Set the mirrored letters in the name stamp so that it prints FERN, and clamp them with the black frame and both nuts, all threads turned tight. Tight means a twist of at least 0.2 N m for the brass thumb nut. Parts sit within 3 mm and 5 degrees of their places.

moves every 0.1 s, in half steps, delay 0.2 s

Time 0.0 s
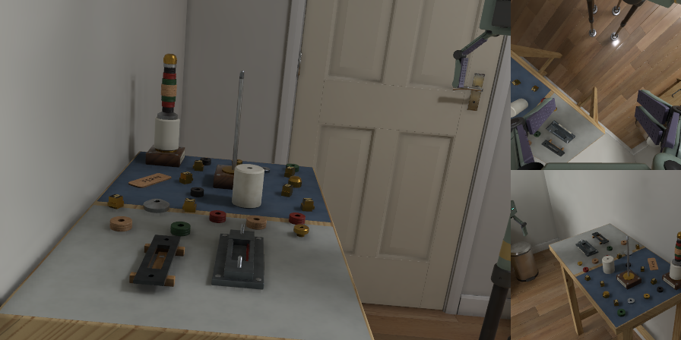C516 R598519454500600500571500429120e664502411

hold
B504499495
B515497484
B530495468
B544492453
B553490442
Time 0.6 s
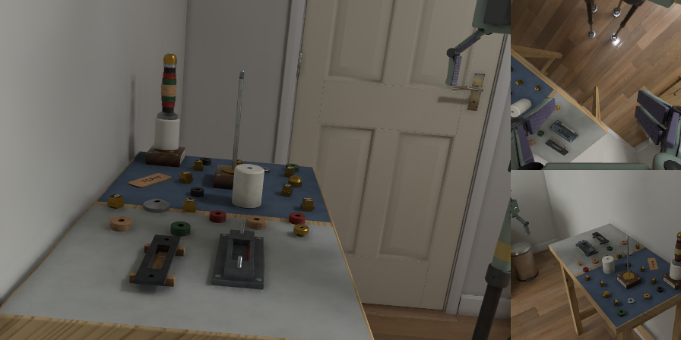C516 R590518456499600500567500426120e654502410

B558488436
B558488437
B554488441
B546490450
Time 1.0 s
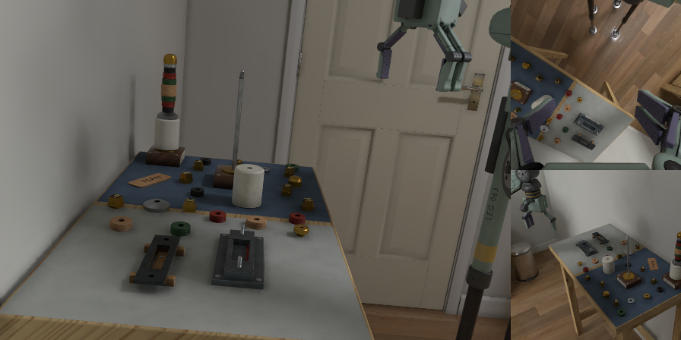C516 R559519465500600500553500415120e614502408

B534493462
B520496477
hold
hold
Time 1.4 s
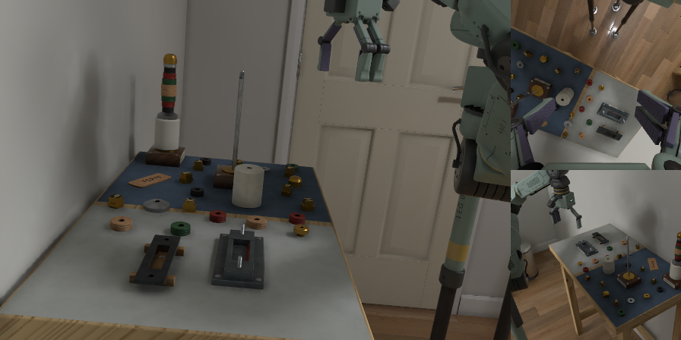C516 R539519474500600500542500409120e587502412

hold
hold
hold
hold
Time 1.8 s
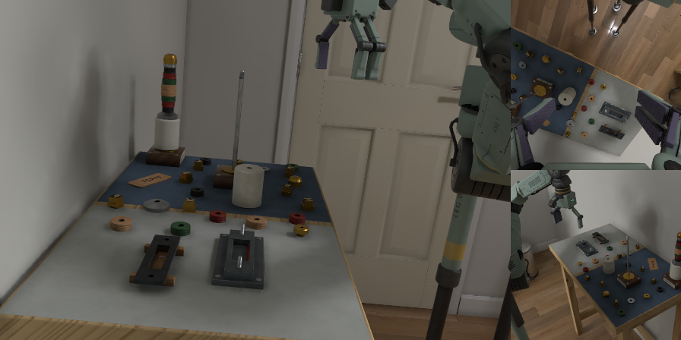C516 R539519474500600500542500409120e587502412

hold
R499512504500492500460
R498526510500480500460
R496550517500462500460e503504497
R494570525500448500460e492516492
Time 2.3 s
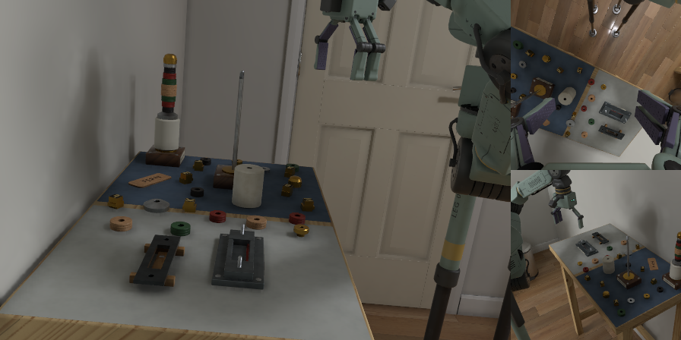C516 R539520475500600500546500411117e588501412

R492590531500434500460e470534486
R491598535500428500460e460540488
R490602539500424500460e457538491
R490602539500422500460e456538495
